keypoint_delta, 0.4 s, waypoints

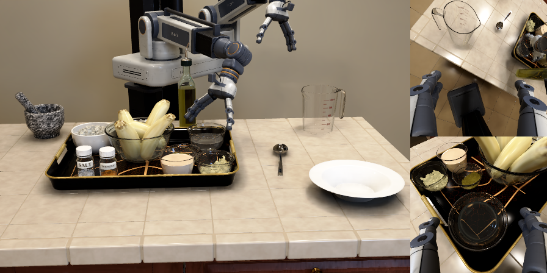R 6 489 1506, -41 76 -51, -78 0 62, 126, tips 0 -79 143, 12 80 143, -12 80 143. L 251 305 1839, -5 90 -43, -86 -26 -44, 126, tips 0 75 145, 12 -74 147, -12 -74 147. Camera 576, 0 34 94, 100 1 0

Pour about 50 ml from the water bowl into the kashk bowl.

R493532487499500501499500501t500506502i500493503m500493503 L500500500500500500500500500
